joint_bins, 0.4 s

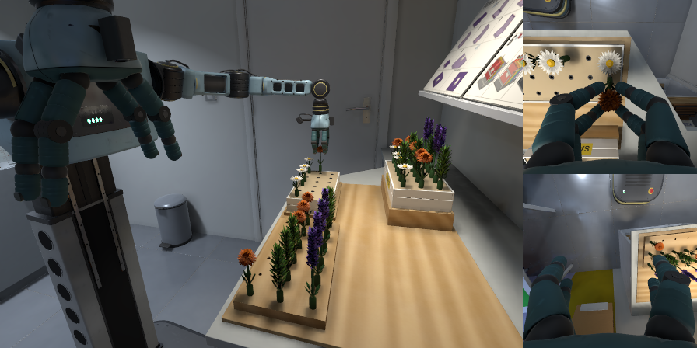R joints 138 55 -124 107 -64 90 135, 439 -250 347, 0 0 -100, 0 100 0, 112, tips 19 -66 131, 19 66 131, -19 66 131, -19 -66 131. L joints 72 76 -77 65 88 -84 -96, 456 581 162, 0 0 -100, -9 100 0, 13, tips 19 15 130, 19 -14 131, -19 -15 130, -19 15 131. Torso joints 728. Base. Camera 685 -422 413, -41 85 -32, 91 42 -6

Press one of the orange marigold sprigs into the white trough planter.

128 128 128 128 128 128 128 255 128 128 128 128 128 128 128 128 128 128 128 128 121 126 126 126 130 137 127 1 128 128 128 128 128 128 128 128 128 128 128 128 128 128 128 128
